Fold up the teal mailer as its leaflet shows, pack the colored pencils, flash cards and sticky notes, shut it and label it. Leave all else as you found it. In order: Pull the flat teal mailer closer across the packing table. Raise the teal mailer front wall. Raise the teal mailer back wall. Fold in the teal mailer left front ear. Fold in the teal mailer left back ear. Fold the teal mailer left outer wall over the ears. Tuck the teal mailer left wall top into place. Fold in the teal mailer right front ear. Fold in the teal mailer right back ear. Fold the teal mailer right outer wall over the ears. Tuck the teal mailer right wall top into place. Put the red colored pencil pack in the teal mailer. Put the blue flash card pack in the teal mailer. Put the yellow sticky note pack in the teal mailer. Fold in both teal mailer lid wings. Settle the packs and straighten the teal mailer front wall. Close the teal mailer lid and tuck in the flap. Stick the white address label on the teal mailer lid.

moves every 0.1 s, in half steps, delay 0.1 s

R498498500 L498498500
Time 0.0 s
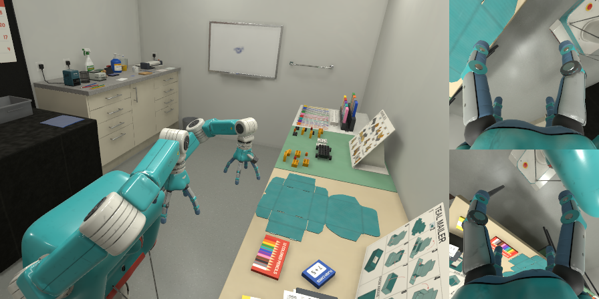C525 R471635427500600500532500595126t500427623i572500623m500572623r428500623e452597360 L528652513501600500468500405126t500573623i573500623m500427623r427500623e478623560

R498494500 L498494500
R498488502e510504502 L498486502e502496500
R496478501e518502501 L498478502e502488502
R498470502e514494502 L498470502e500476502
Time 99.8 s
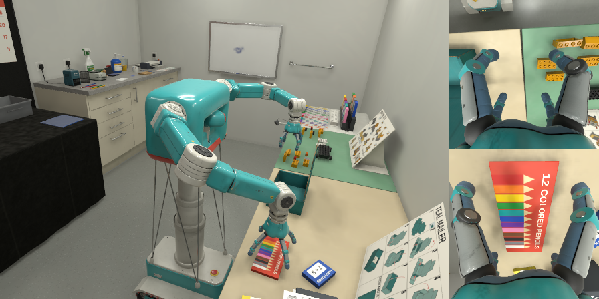C525 R551680432500600500536500407126t500414615i585500616m500586615r415500616e487597421 L597648593500600500462500593100t500557623i557500623m500444623r443500623e570594661

R498520500t500503501i499500501m500499501r503500501
R500514500t500504502i494500503m500495503r507500504
R500508502t500510505i484500506m500484506r516500506
Rt500499500i498500501m500498501r500500501
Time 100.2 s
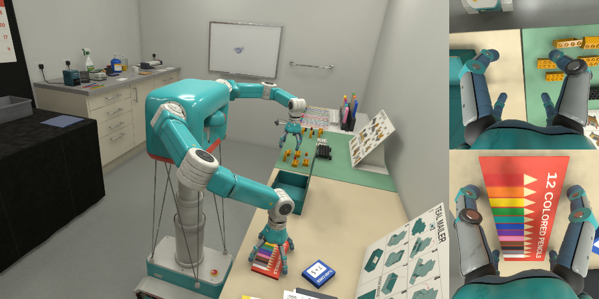C525 R552685432500600500536500407126t500419618i580500618m500581618r421500619e488599421 L597648593500600500462500593100t500557623i557500623m500444623r443500623e570594661

Ri505500498m500505498r494500497
Ri511500495m500510496r489500495
Ri507500497m500506497r493500496
R498496500t500505504i496500503m500495503r504500503
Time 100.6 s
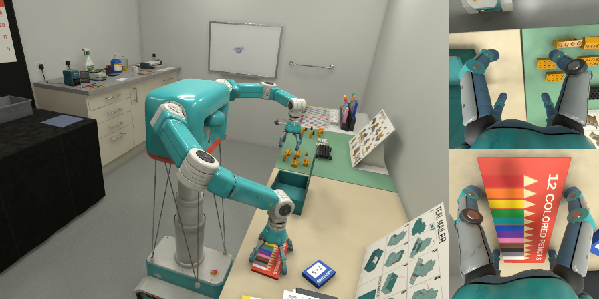C525 R551685432500600500536500407126t500418617i581500618m500582618r418500618e488599421 L597648593500600500462500593100t500557623i557500623m500444623r443500623e570594661

Rt500514506i488500506m500486506r512500506
Rt500515506i487500506m500487506
Rt500511502i488500503m500489503r512500503
Rt500503500i489500501m500489501r510500501
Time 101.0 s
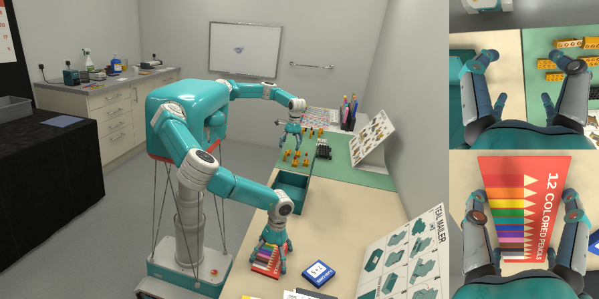C525 R551684432500600500536500407126t500429623i573500622m500573622r426500622e488599421 L597648593500600500462500593100t500557623i557500623m500444623r443500623e570594661

Rt500491497i499500501m500496502r512500502
Rt500496499i492500503m500492503r508500503
Rt500503502i485500505m500485505r514500505
Rt500510504i477500505m500477505r521500506
Rr522500505
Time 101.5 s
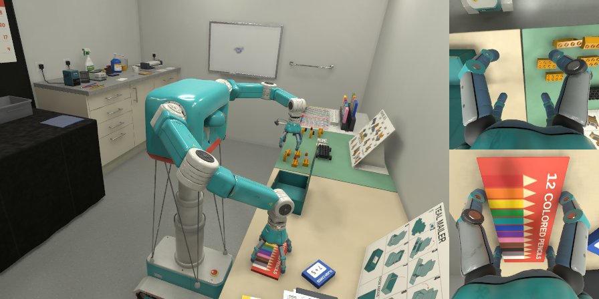C525 R552684431500600500536500407126t500427622i569500623m500570623r430500623e488599421 L597648593500600500462500593100t500557623i557500623m500444623r443500623e570594661

Rt500507502
hold
hold
R498482502
R499460504
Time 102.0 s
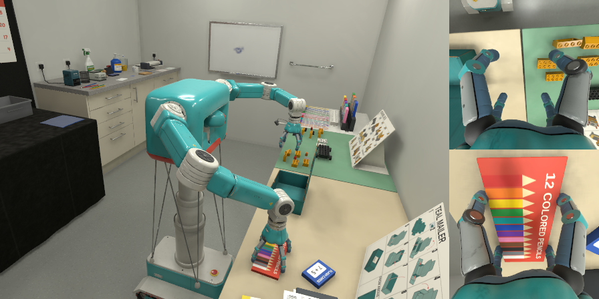C525 R551683432500600500536500407126t500428622i567500624m500568624r430500623e487598421 L597648593500600500462500593100t500557623i557500623m500444623r443500623e570594661

R504436511i483500503
R506422521
R511416541e508454501
R518418562
